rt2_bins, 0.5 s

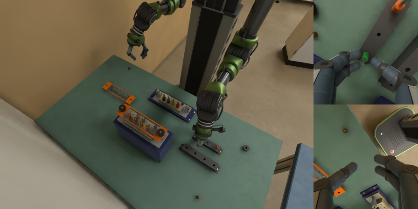R 297 -242 127, 0 0 -100, -86 51 0, 30, tips 0 -24 146, 12 23 147, -12 23 147. L 497 252 43, -13 -1 -99, 90 41 -12, 17, tips 0 18 146, 12 -17 147, -12 -16 146. Base. Camera 825 255 763, -43 -31 -85, -56 83 -2

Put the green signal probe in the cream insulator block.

0 128 128 128 128 128 128 194 128 128 128 128 128 128 128 128 128 127 128 127 128 128 128 251 128 120 128 128 134 128 128 134 128 128 128 128
